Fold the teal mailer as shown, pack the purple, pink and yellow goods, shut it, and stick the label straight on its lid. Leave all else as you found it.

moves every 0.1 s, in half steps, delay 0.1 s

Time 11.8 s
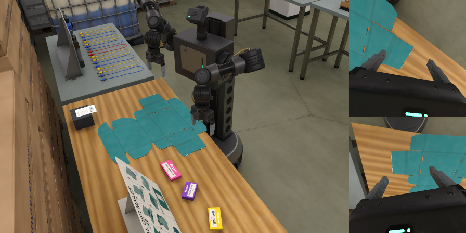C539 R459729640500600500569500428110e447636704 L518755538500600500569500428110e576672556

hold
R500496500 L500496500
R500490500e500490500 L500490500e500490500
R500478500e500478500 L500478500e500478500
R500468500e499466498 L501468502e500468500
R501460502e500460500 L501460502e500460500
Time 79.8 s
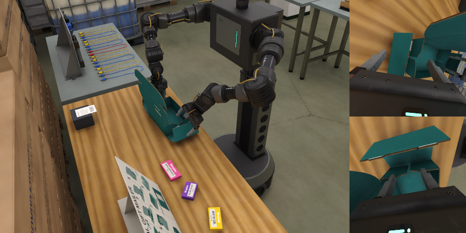C539 R458762616496600497588505548066e452666671 L493757549448582523458452577109e570673495

L483576515e485550516
L480534526e474520515
L474484537
L473456539
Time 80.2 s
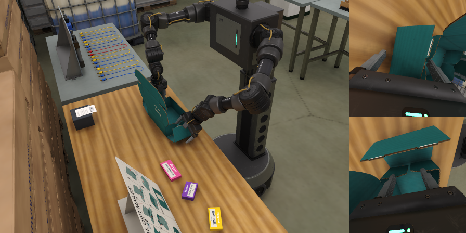C539 R458762616496600497588505548066e452666671 L490770554448582525459450576109e565682499

L473452539
L474456537
L472464538
L472474538
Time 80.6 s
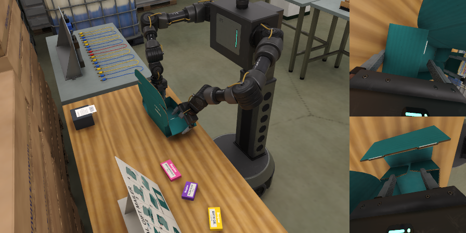C539 R458762616496600497588505548065e452666671 L486761562448582525459450576110e559678501

L472482538
L471490539
L474498537500500500470e463494522
L486508512
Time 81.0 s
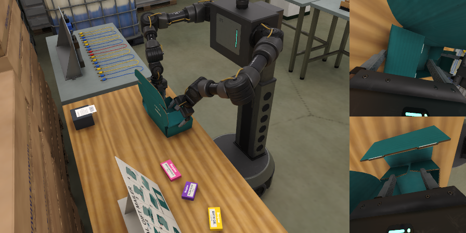C539 R458762616496600497588505548065e452666671 L482756570448582525458450576110e552675505

L501516486497500497460
L507524475486500491463
L504530483473500484475
L498532494467500481500
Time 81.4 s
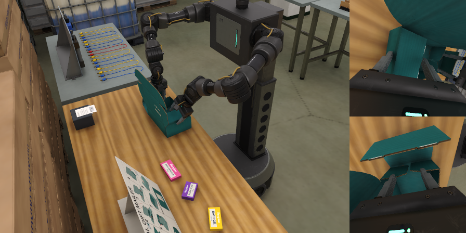C539 R458762616495600497588505548065e452666671 L482758569450584521457455578070e549674507

L494532500466500479500
L493536498464500481500
L493542495466498482486
L498546491471498483500
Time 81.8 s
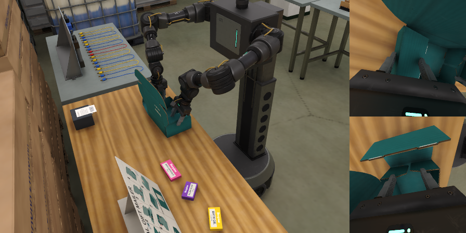C539 R458762616496600497588505548065e452666671 L482764569461592500453481586060e533671520

L501546492477500486479e457512560
L502544485482500489500
L504534483488500492490
L505530482491500492490
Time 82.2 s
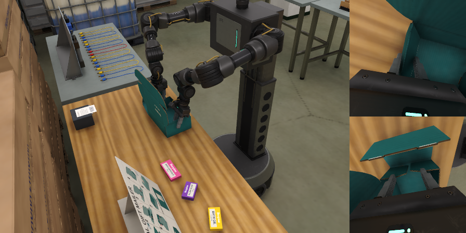C539 R458762616496600497588505548066e452666671 L484772566471594481452503587027e524673533

L506520479493500495488
L504514483
hold
hold
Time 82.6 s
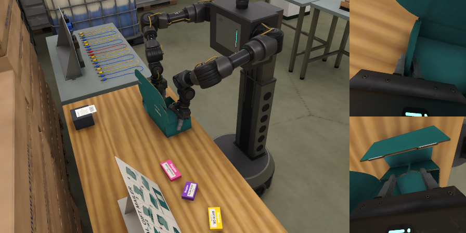C539 R458762616496600497588505548066e452666671 L485774564473594478452507587016e523674533

L498506491
hold
L498510491
L499518490
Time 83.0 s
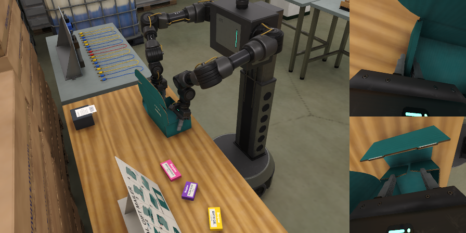C539 R458762616496600497588505548066e452666671 L485774564473594478452507587016e524674533

L502526487
L502530485
L504534483497500497500
L504538480
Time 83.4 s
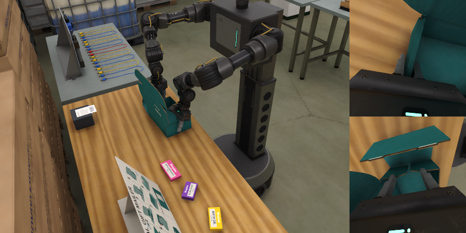C539 R458762616496600497588505548066e452666671 L485776563473594478452506587016e524675532

L503544479
L504546478
L501546477494500502505
L500542482
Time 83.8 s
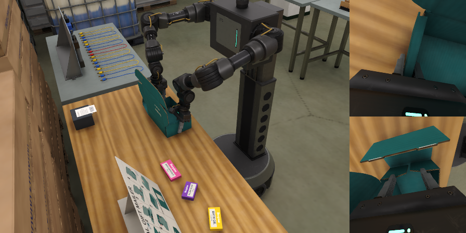C539 R458762616497600497588505547066e452666671 L486778563476595479451507587018e524677532

L498538483
hold
hold
hold
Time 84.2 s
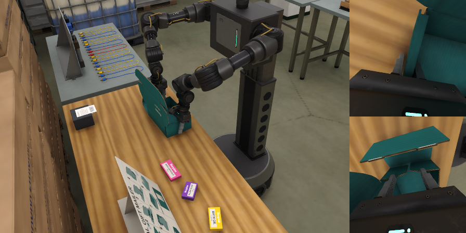C539 R458762616497600497588504547065e452666671 L486779563478595479451508587021e524678533

hold
R496482501 L494526487499502511500
R494438502501496502540 L491518489502502514500
R490428501497478508540 L488508492503502516500
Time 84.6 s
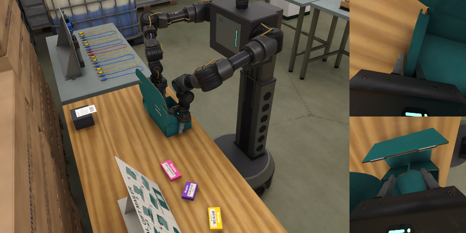C539 R458759617497600498588504548068e452665671 L486779563478596481451506587021e525677532

R493452504495458515540 L489502494503502516490
R491476508493444517528
R489486509493440517500e494474532 L495506497
R489490509492440518500
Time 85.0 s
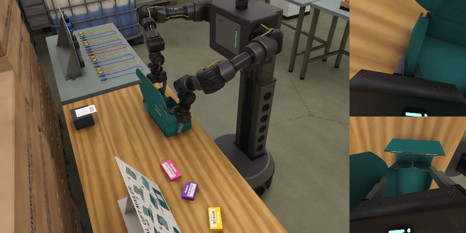C539 R456749618489599492568514572110e451656676 L485778563472595484452501588014e527677529

R489490509493442519500
R492490509495440518500
R492490509493440517500
R492490509492440518500
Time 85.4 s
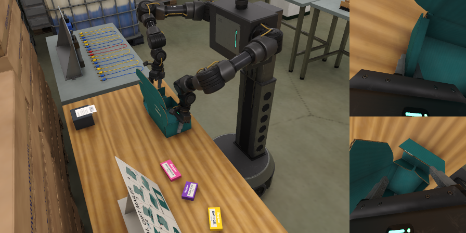C539 R455746620481596479524526594110e449653687 L485778563472595484452500588014e527677529

R492490509492440518500e495496558
R494490508492440518500
R494492508492440518500
R492500512490444516500
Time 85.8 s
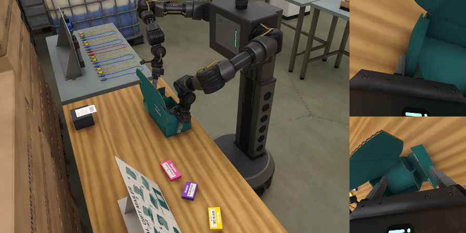C539 R454744622481592466484531594110e448652696 L485778563472595484452500588014e527677529

R492512518486450512500
R484546533477468499500
R476574542471488488500e519588622
R478562535478498490500e519566585
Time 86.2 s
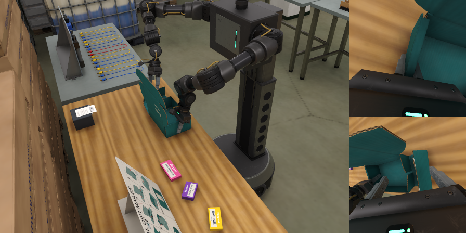C539 R451752628490585448457543579110e450665720 L485778563472595484452500588014e527677529

R489526515e509526535
R499504498e501502507
hold
hold
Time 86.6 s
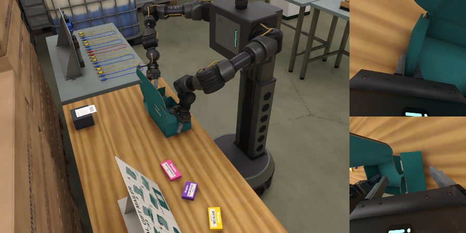C539 R449755630491583445458547577110e451668724 L485778563471595484452500588014e527677529

hold
R506530495499504498500
R512558487497506497500
R517574485497506497500
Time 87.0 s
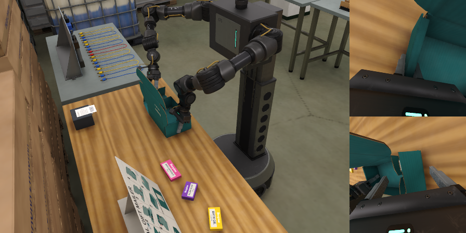C539 R450759630491583444459548578110e451670724 L485778563471594484452500588014e527677529

R514564482497506500500
R519526473497504500500
R522484459
R520464459
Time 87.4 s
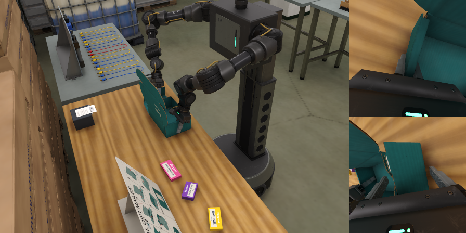C539 R454766624489581443463550578110e451679718 L485778563472594484452501588014e527677529

R515466466
R515466466
R517466461 L500508497
R520472459e492478451
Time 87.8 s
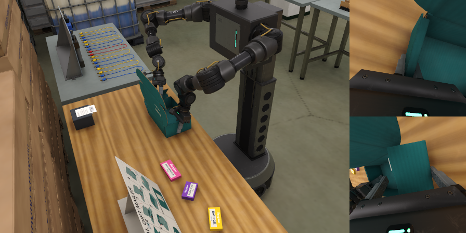C539 R458759617490581443463550578110e449675711 L485778563472594484452501588014e527677529

R520480459 L500508497500500503500
R521486457
R520492459500500500470
R507504486
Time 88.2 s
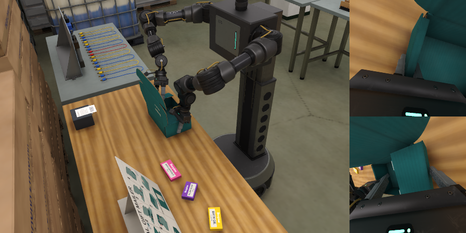C539 R461756609489581443462550578110e448672704 L485778563472595484452500588014e527678528

R492514512504500502460
R487522525517500507460
R490528516529500515470
R497528503534500518500
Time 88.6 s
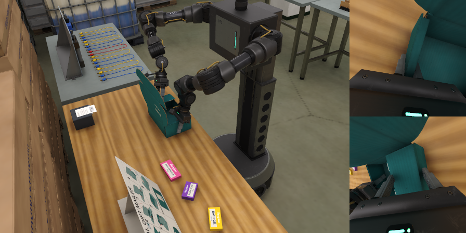C539 R460760612485587452460539583061e448671696 L485778563472595484452500588014e527678528

R500528497536500516497
R499532498536500516500
R497538500534500518488e526494387
R497542505530500516500e527504404
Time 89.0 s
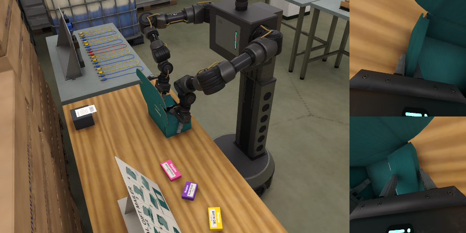C539 R460765611476593472457516589053e450668680 L485778563471595485452500588014e527678528

R495542507525500513490e523516429
R492538515519500510490e517518456
R490530519514500507490
R487520522510502505478 L499508498
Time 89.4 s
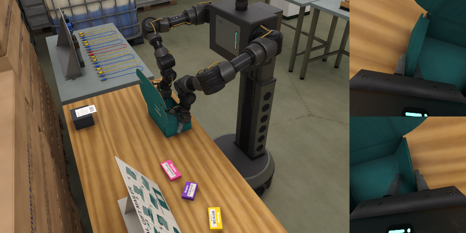C539 R459773614467594488456496590029e455671663 L485778563471595484452500588014e527677528

R489512521508502503500
R492506515
hold
hold
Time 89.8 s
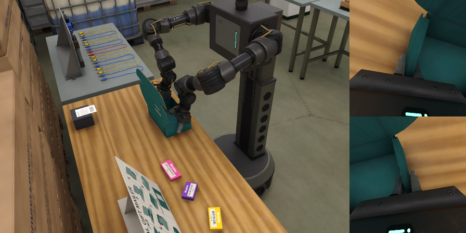C539 R458774616466594491457493590016e455671663 L485778563471595485452500588014e527677528

R495512507
R495520510
R492526512
R492528512
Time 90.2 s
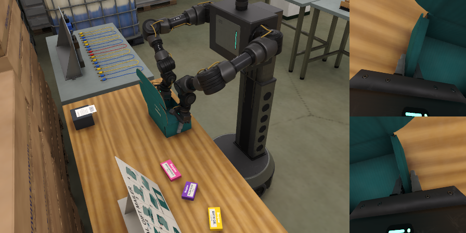C539 R458776617466594491457493590016e455673663 L485778563471595485452500588014e527677528

R490532516
R489538518
R486540518
R486540518500498506504
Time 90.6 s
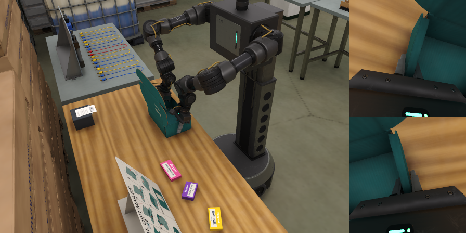C539 R458778617468595492458493590018e455675664 L485778563471595485452499588014e527678528

R488536513
R488536511501498507500
hold
R488534508
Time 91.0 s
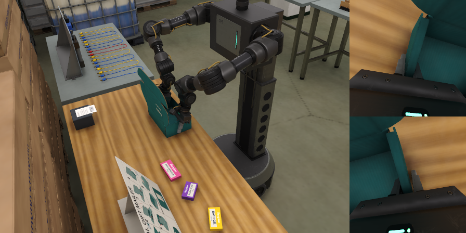C539 R458779618470595494458492590022e455675664 L485778563471595485452499588014e527678528

hold
hold
hold
R492510497488498508504 L490502498496504501512
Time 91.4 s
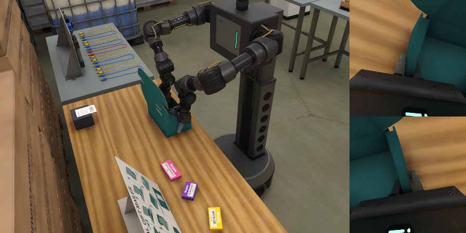C539 R458779618470595495458492590021e455675663 L485778563471595485452499588014e527678528

R495484488483498505509 L483490499493508501516
R495444488484498506500 L482454500496508501500
R499410493488498505500e490430516 L491418502500504503500
R503390495e494416511 L500394500
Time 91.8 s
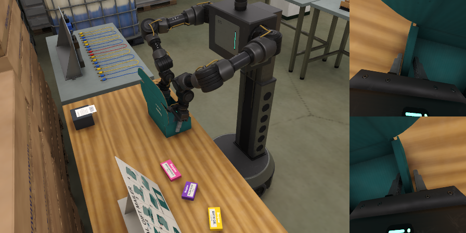C539 R457769616470594487457499590030e453668668 L482769564471594484456501590030e526671528

R505398503497500500491e496420520 L509396495501498502540
R502430541502504493500 L523410466501490502540
R500466582507510483500 L541430435500480500540
R502484602509512476500 L551442415500474500533
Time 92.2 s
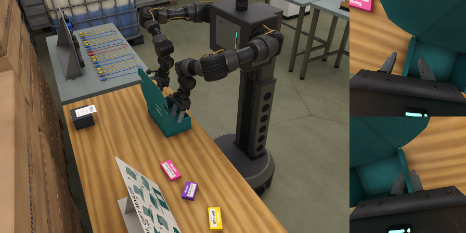C539 R458754621472595487459500591021e452656672 L486752559470594484452500588065e529659524

R503484606509512476500 L554450404500472500500e569454439
R505482605510512478500 L550470397499474498500
R505482605510512478500 L543488388499474498500
R505484605510512475500e503482601 L532500382502474499500
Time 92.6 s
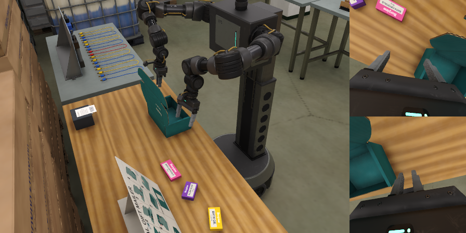C539 R459750643487599495467500594021e449652693 L496743539474594478436500577090e543650511

R504486598509510476500 L523502378500474500500
R502490560507506486500 L513500382500476500500
R501496526 L508500381500474500500e548502473
L503506380500474500500
